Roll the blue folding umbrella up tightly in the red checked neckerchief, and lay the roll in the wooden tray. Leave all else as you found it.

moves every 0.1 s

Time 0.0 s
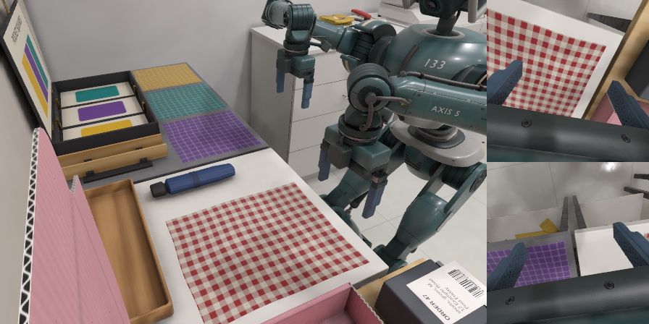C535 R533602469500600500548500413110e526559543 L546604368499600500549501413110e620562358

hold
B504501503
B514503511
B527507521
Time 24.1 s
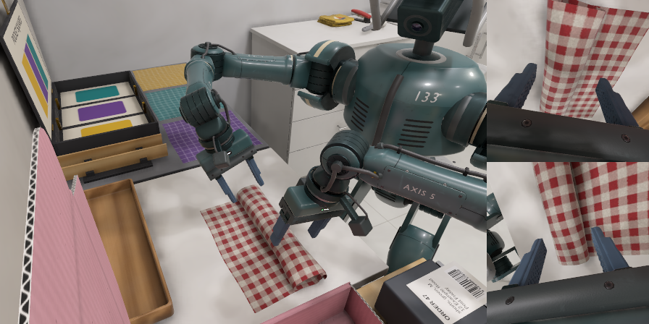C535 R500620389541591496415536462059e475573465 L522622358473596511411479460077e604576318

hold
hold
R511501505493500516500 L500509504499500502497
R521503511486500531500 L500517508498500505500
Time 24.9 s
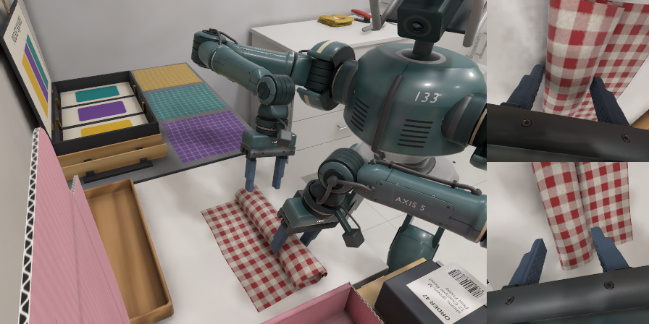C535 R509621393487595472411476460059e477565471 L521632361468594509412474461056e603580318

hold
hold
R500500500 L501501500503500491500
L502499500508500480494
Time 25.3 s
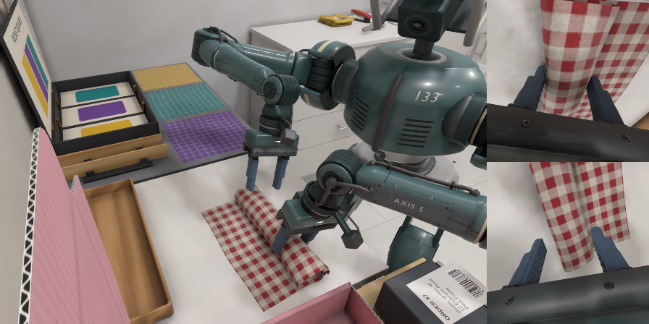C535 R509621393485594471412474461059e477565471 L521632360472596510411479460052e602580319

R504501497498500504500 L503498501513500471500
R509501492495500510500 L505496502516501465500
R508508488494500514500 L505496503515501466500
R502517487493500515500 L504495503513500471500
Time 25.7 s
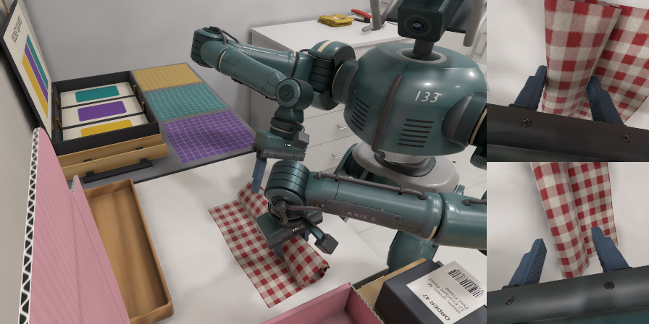C535 R512622390473590466416461462059e477564464 L522631361517594530413529461051e586581329

R497522489494500512500 L502496502509500482500
R493522491496500508474 L501498501504500493500
R493515495498500505500
R497507498
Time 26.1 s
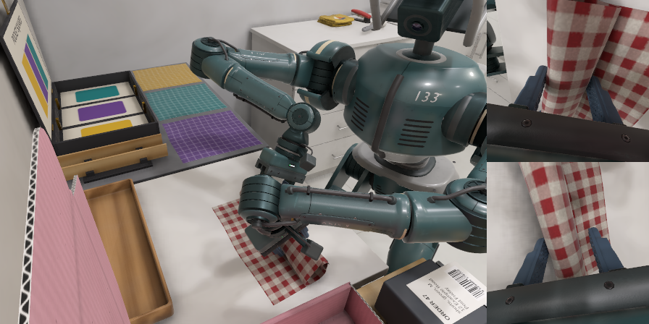C535 R510631386461583461422448465048e477568456 L523630362532587537419546464051e580583334

hold
L500499500500501500500
hold
R499499500499500500494 L500499501501501500510
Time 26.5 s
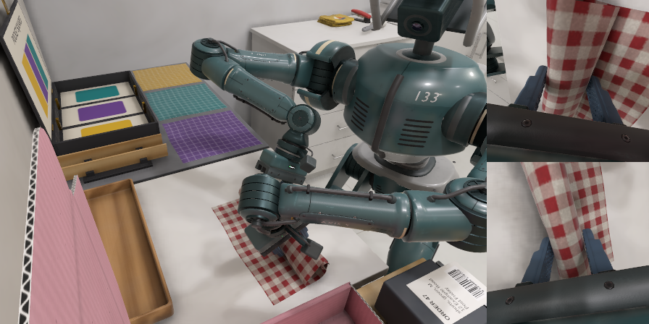C535 R510631386461583461422448465038e477568456 L523630361532587537419545463051e580583334

hold
hold
L501501500500500500500
L500500500500500500505
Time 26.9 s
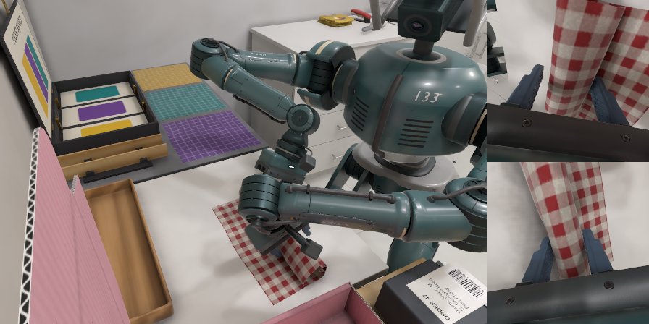C535 R510631386461583460422447465038e477568456 L523630362532587537419545464061e580583334

R501500500504500492500 L499494496499500501500
R502501501510500481500e498498516 L496486491498500503508
R503501502515500469500 L497479486497500508500
R505500502519500460500 L500476483494500513500
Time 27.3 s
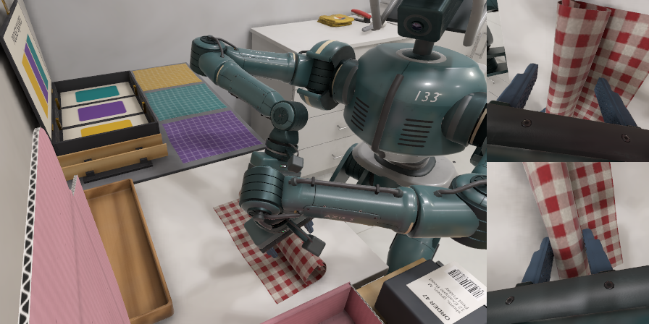C535 R510631386484595472412473461038e476568462 L522625358527590535416540463074e582580332

R507500502521500454500 L504479486491500519500e532479476
R508498502522500450500 L507484493489500525500
R507498502521500453500 L509492498488500527500
R506498501519500458500 L508498501489500525503
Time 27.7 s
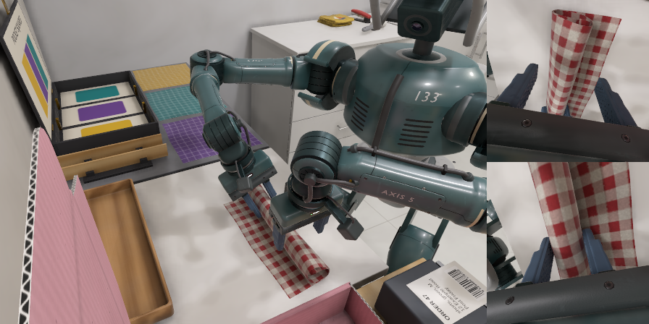C535 R512631387551586501419548465038e475579460 L524618354495598520409503459074e599573321

R502497500513500471500 L503503502491500520500
R496497498505500487518 L497506500494500513500
R490495495 L496505499497500507500
R483492492500500500519 L498503499
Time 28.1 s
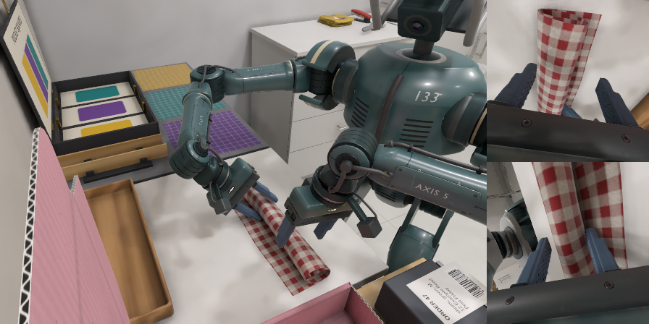C535 R511630386572569509435571471050e476584455 L524619354473596511411479460077e607574317

R478487493498500504500 L498502502
R476482497495500511500 L497504505
R480480505490500521500 L496504508
R488481513487500529500 L496504508
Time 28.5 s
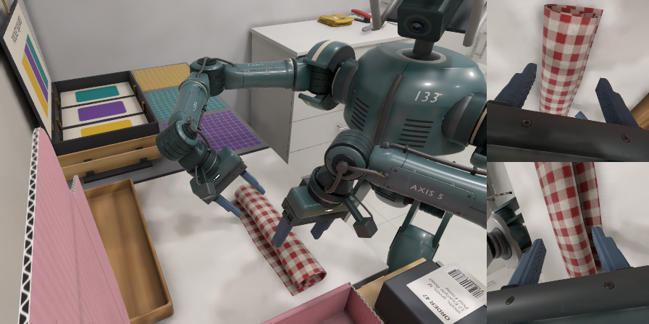C535 R502623386559580504425557467061e475578457 L523621356473596511411479460077e605575318

R495486513489500524500e499475530 L497503507
R498494506494500511500e500489515 L499502503
Re500498503
hold
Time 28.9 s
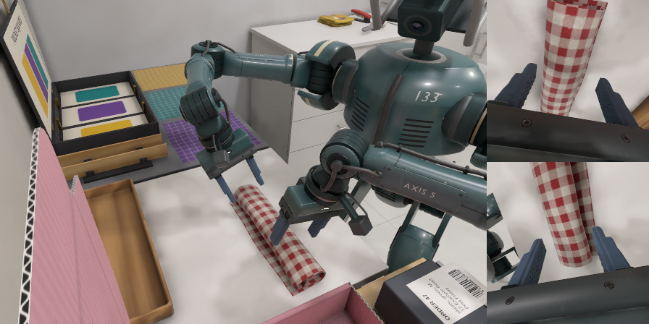C535 R500620389540591495415536462061e475572466 L522622358473596511411480460077e604575318

hold
hold
hold
hold
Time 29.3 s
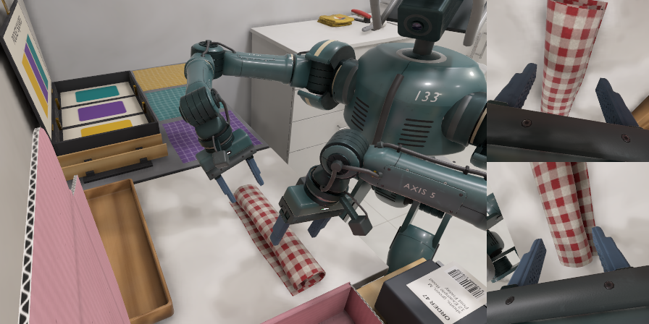C535 R500620389541591495415536462061e475572466 L522622358473596511411479460077e604575318

R511502505493500516500 L500509504499500503500
R521503510486500532500 L500518509498500505496
R522502511483500537500 L498523509498500504500
R515502508484500533500 L494525504499500502472e496510501
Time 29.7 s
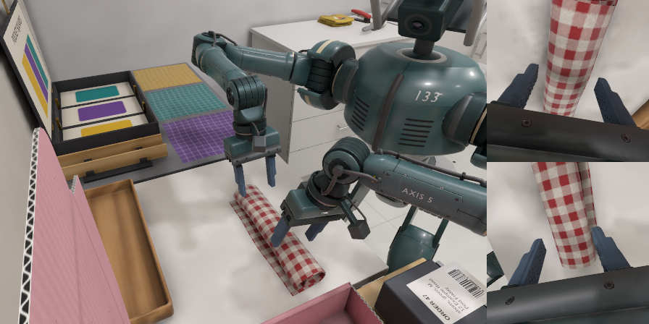C535 R507620392505598480409497459061e476567471 L522628360469595509412474461073e604578318

R509501504489500522500 L494519501e495506502
R504500502495500509500
L500501500
hold
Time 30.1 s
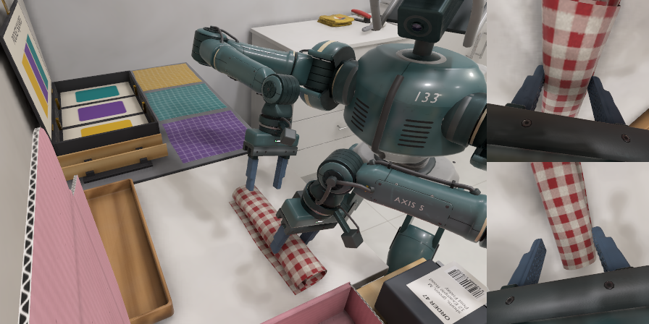C535 R509620393485594471412474461061e477565471 L520632360468594508412473461054e603580318

R500500499501500500500 L501502501504500491500
L502501501509500480493
R503501496498500504500 L504500502513501471504
R509502492495500510500 L506498502516501465500
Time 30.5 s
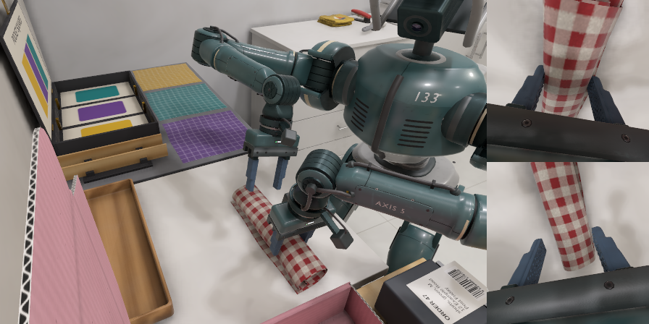C535 R510621392483594470412472461061e477564470 L521632361491598519409500459054e595580322

R509508489494500514500 L506496503516500466500
R503517488493500515500 L505496503514500470500
R497522489494500512500 L503496502509501481504
R492522491496500508473e500508485
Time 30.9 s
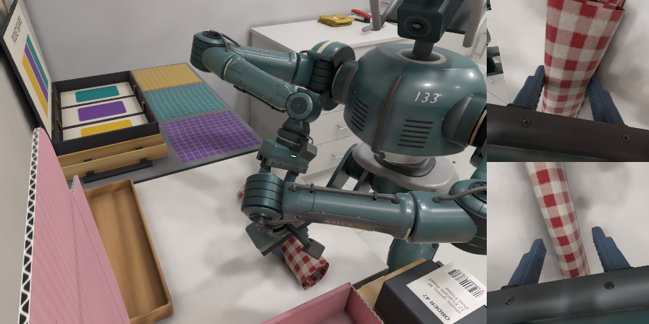C535 R511627387465586462420452464061e477565458 L523630361531588537418544463053e581583334

R493515494498500505500
R497507498 L500500501500500500500
L500500501
hold
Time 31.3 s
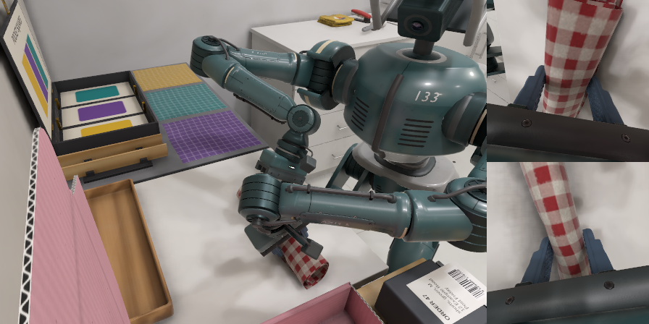C535 R510631386461584461422448465039e477566456 L523630361531588537418545463052e580583334

R499499500499500500500
L501500500501501500510
hold
hold
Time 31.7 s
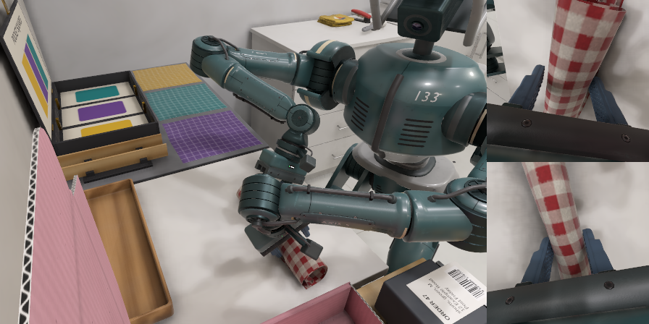C535 R510631386462583460423447465038e477567456 L523630361532587537418545464062e580583334

hold
L500499500500500500505
R501500500504500492500 L498494497499500501500
R502500501510500481500 L496486492498500503508
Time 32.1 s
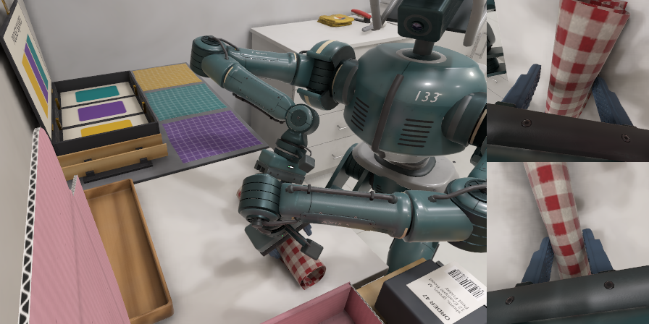C535 R510631386465586462420452464038e477567458 L523629361531588537418544464067e580582334

R504500502515500469500 L497479487497500507500
R506500502519500460500 L500476483494500512500e521481484
R507500502521500454500 L504479485491500519500e532479476
R507500502522500451500 L508485492489500525500
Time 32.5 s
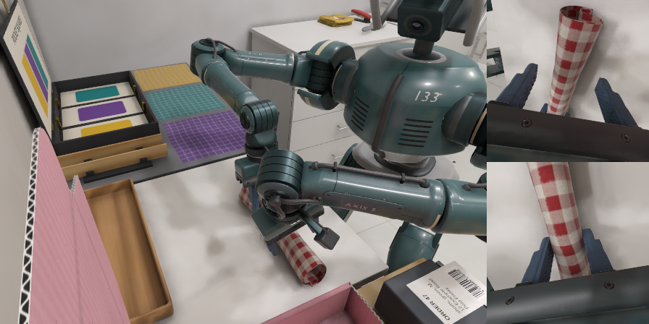C535 R511631387517598486409510460038e475572464 L522620355515595529412525461075e588575327

R507499502522500453500 L509492498488500527500
R507498502520500457500 L508497502489500526500
R503498500513500470500 L503502502491500520500
R497498498505500487519 L497506500494500513500
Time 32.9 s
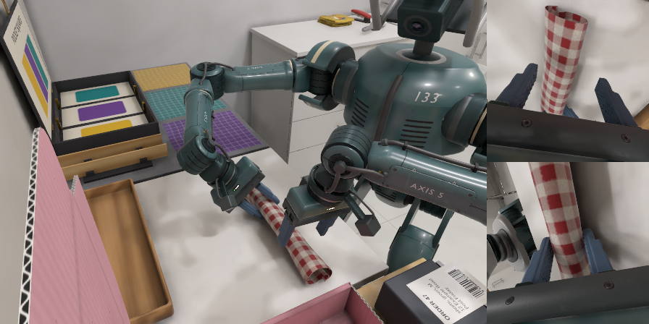C535 R513631387570571509434569471038e476584456 L525618355479597513410485460075e606573318

R490495495 L496506499497500507500
R483491492500500501520
R478487493498500505500 L499502502
R476482498495500511500 L497503506
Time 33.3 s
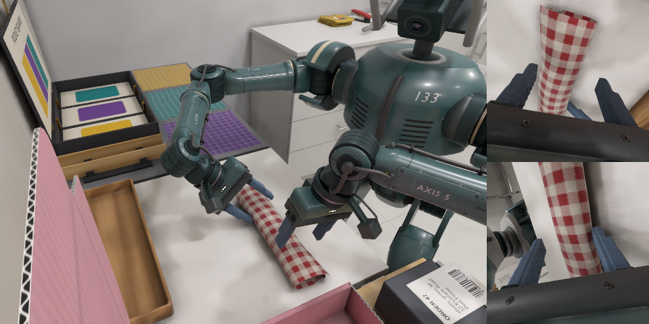C535 R506627385570571509434569471061e476583454 L524620354472596511411479460075e607575317

R480481506491500520500e498472520 L496504508
R488481512487500529500e497469534 L496505508e494499503
R495486512489500524500e499478529 L497503506
R498493506494500511500e500490514
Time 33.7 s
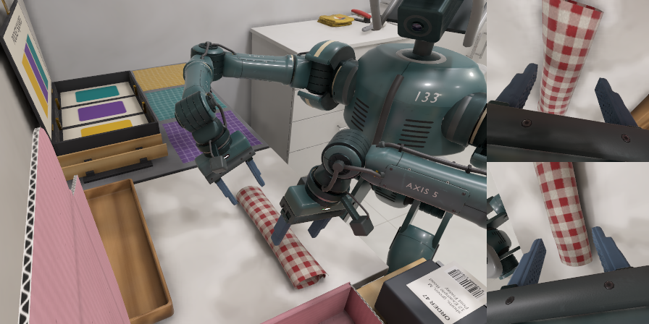C535 R501619388543590496416538463061e475572465 L522621358473596511411479460075e604574318

Re500499503
L500500500
R501500500500500500505
R505501495500499505500 L506497496
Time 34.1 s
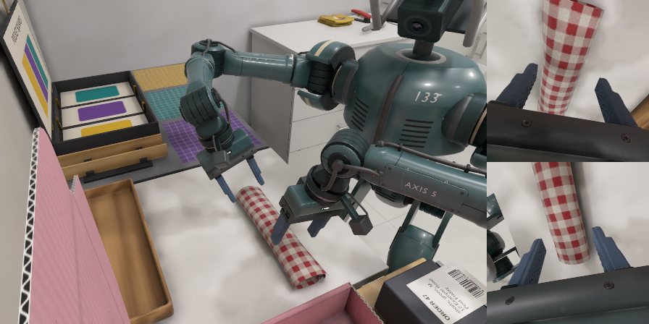C535 R501619389541591495415536462061e475571466 L522621358473596511411479460075e604574318

R512503488500499512512 L516492489
R520504481499498519500 L529484481
R524505476499498523508 L539477474
R526505474498498527500 L539478474e544493491
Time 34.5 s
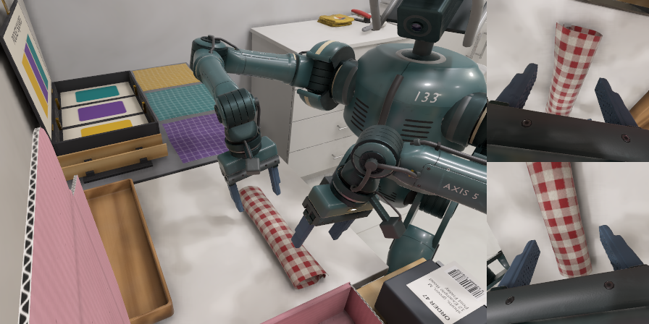C535 R508621381517599496409514460081e478566455 L533615350472596511411479460075e617573314

R525506473498498528497 L530484480e534494495
R518512479498498521500 L518490488
R508523488499499510496
R500528495
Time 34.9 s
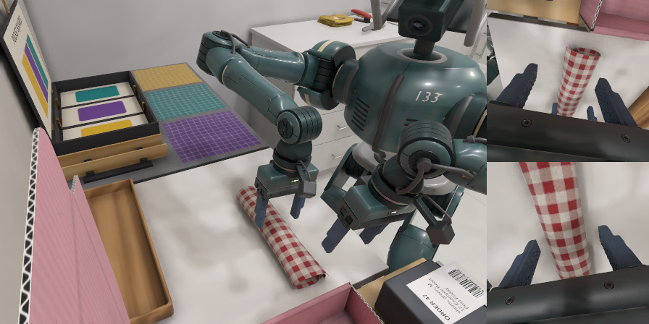C535 R515626372487599494411485457076e484560438 L542610344472595511411479460075e627571313

R497526497500500499492
R498517498
R499508500500500500478
L500500500
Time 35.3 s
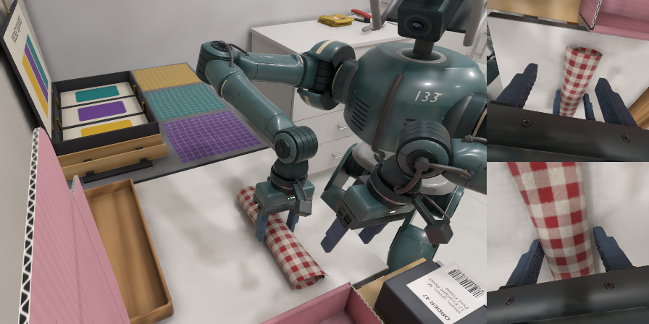C535 R515634371487599494411486458059e484564437 L542610344473596511411479460075e626571313

hold
R500500500
hold
hold
R496488498
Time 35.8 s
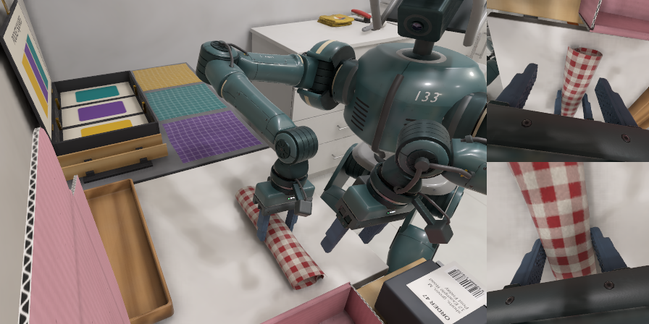C535 R514634371487599494411486457057e484564437 L542610344473596511411479460075e626571313

R489476496
R475468494
R460468493
R448479492
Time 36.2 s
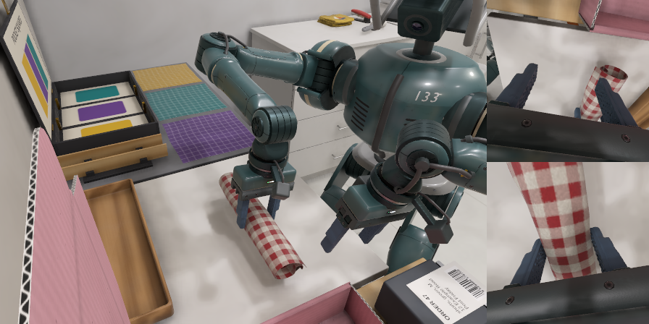C535 R501621369487599494411486458057e483561441 L542610344473596511411479460075e626571313

R441492493499500501500
R439499495
R439500495
R439500495499501501500e498506500
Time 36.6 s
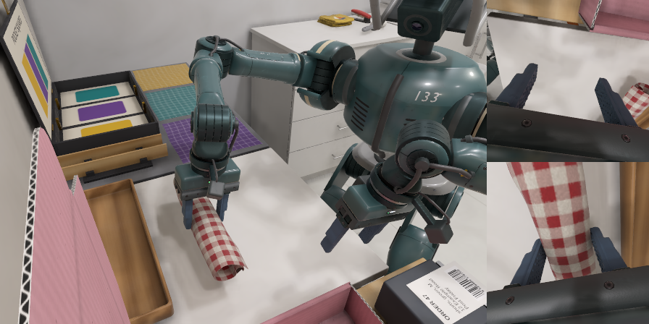C535 R475621367487599494411485458057e481564445 L542610344473596511411479460075e626571313

R439499494e501503495
R439499494
R440499494499500502500
R446500494
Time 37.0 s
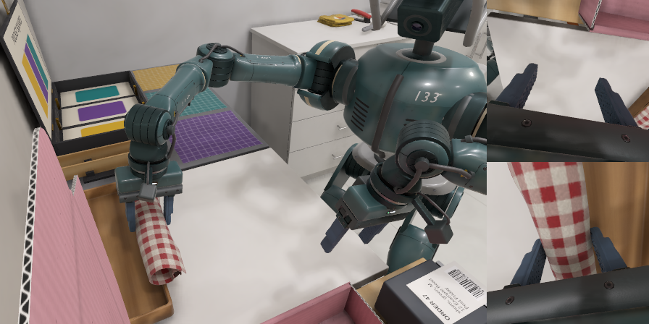C535 R448621366486599493410484459057e481566441 L542610344473596511411479460075e626571313

R452499494
R459499494
R469499496
R477499496
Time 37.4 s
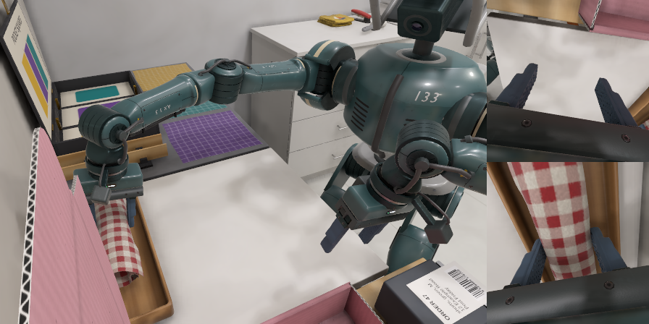C535 R432621365485599493410484459057e487571428 L542610344473596511411479460075e626571313

R486499497499500501500
hold
hold
hold
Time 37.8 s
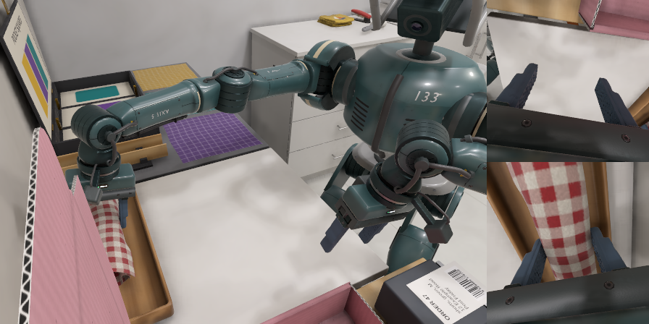C535 R430621364485599492411483459056e492573421 L542610344473596511411479460075e626571313

hold
hold
R500510500
R500522500
